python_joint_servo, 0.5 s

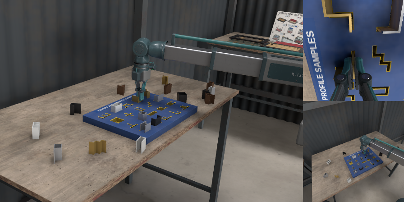R joints -18 92 175 175 -3 -93 109, 820 240 901, 0 -5 -100, -100 1 0, 2. Torso joints 608. Base. Camera -9 1518 1465, 48 -80 -36, -84 -54 6
arm.servo_j([-0.315, 1.609, 0.175, 0.175, -0.044, -1.620, 1.896])
arm.gripper.move(0.002)
torso.move(0.608)
base.move(0.000, 0.000, 0.000)

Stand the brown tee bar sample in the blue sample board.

arm.servo_j([-0.315, 1.611, 0.175, 0.175, -0.045, -1.622, 1.896])
arm.gripper.move(0.014)
